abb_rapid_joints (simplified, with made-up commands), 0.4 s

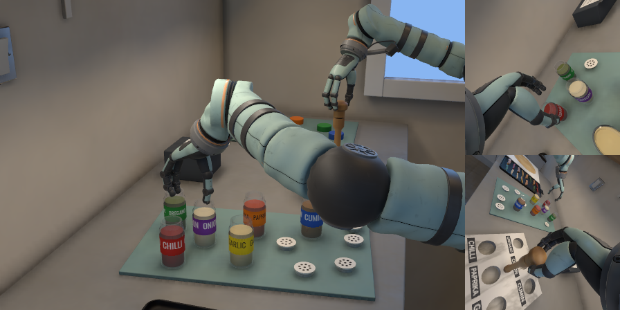R joints 100 65 -57 62 151 -104 -16, 624 -257 197, 0 0 -100, 30 95 0, 38, tips 13 14 105, 20 64 105, 5 65 106. L joints 107 63 -79 76 101 -76 62, 697 239 138, 0 0 -100, -100 0 0, 55, tips 12 -5 104, 20 -73 106, 5 -73 105. Torso joints 157. Base. Camera 162 933 530, 51 -79 -35, -84 -54 -1
T_ROB_R: MoveAbsJ [100.1,65.5,-57.4,61.8,151.2,-104.0,-15.6], v10, fine, tool0;
T_ROB_R: g_MoveTo 37.7;
T_ROB_R: Set_thumb [12.5,14.3,104.6];
T_ROB_R: Set_index [20.5,64.5,105.3];
T_ROB_R: Set_middle [5.1,64.7,105.6];
T_ROB_L: MoveAbsJ [106.9,63.1,-79.2,75.9,100.7,-75.7,62.3], v10, fine, tool0;
T_ROB_L: g_MoveTo 55.4;
T_ROB_L: Set_thumb [12.5,-5.3,104.4];
T_ROB_L: Set_index [19.8,-73.2,105.5];
T_ROB_L: Set_middle [5.4,-73.4,105.1];
Set_torso [156.6];
Set_base [0.0,0.0,0.0];

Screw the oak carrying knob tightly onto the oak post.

T_ROB_R: MoveAbsJ [101.7,60.8,-56.8,53.0,158.5,-115.2,-22.3], v100, fine, tool0;
T_ROB_R: g_MoveTo 37.5;
T_ROB_R: Set_thumb [12.6,14.1,104.6];
T_ROB_R: Set_index [20.4,64.0,105.3];
T_ROB_R: Set_middle [5.1,64.6,105.8];
T_ROB_L: MoveAbsJ [106.9,63.2,-79.2,76.0,100.8,-75.7,62.4], v10, fine, tool0;
T_ROB_L: g_MoveTo 55.0;
T_ROB_L: Set_thumb [12.3,-5.3,104.0];
T_ROB_L: Set_index [19.7,-72.6,105.1];
T_ROB_L: Set_middle [5.4,-73.6,105.1];
